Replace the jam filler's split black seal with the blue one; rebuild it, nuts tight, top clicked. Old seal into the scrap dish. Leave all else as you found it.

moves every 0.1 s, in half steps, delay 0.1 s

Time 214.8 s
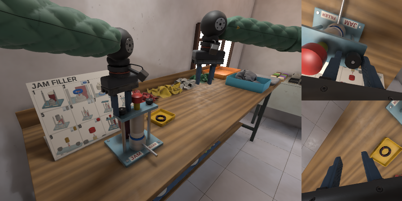C525 R556549400500600499400500494039e681505414 L478562363500600500432500427039e429479249

L497468479502500500531e495484493
L494466457
L486462431
L475464409
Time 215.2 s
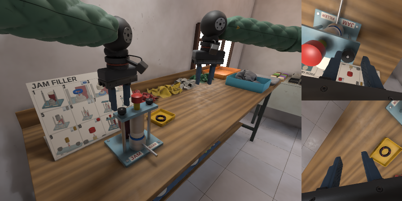C525 R556549400500600499400500493039e681505414 L477556357499600501432500427054e426474241

L466468398
L459478393
L455488394e491482398
L457494395
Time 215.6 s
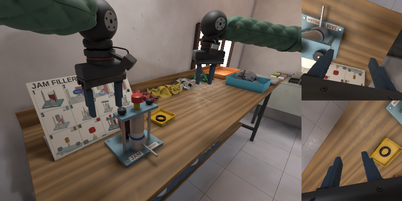C525 R556549399500600499400500493039e681505414 L469550337500600501432500427070e423470218

L462494397
L475492411
L486488433
L493490463498500500500
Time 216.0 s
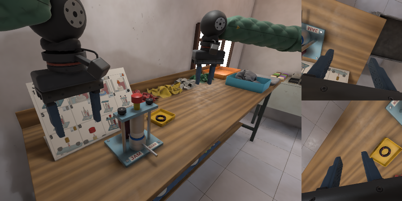C525 R556549399500600499400500494039e681505414 L462549318500600501432501427070e424467198

hold
hold
hold
hold
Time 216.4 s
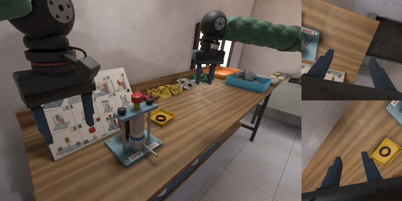C525 R556549400500600499400500493039e681505414 L461549314500600500432500427070e424467196

hold
hold
L504496499
hold
